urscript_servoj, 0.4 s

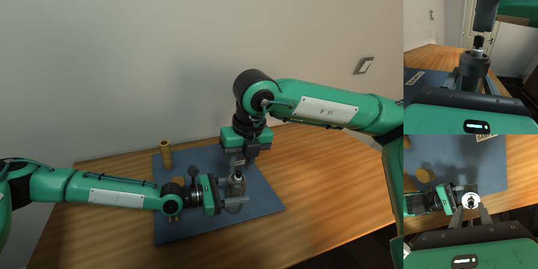R joints 97 45 -75 128 -73 102 -95, 417 -166 202, 0 0 -100, 0 -100 0, 36. L joints 81 21 -109 115 99 17 154, 415 -183 101, -1 -100 -2, -100 1 -1, 57. Torso joints 615. Camera 141 -16 531, 79 -14 -60, -17 -99 0
servoj([1.7011, 0.7941, -1.3155, 2.2305, -1.2803, 1.7872, -1.6620]) # right
rq_move(172) # right
servoj([1.4114, 0.3745, -1.9061, 2.0131, 1.7194, 0.2887, 2.6894]) # left
rq_move(124) # left
set_torso([0.615])

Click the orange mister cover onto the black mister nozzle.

servoj([1.7537, 0.6817, -1.4037, 1.9955, -1.2898, 1.7776, -1.7851]) # right
rq_move(99) # right
servoj([1.4093, 0.3750, -1.9049, 2.0120, 1.7139, 0.2899, 2.6935]) # left
rq_move(142) # left
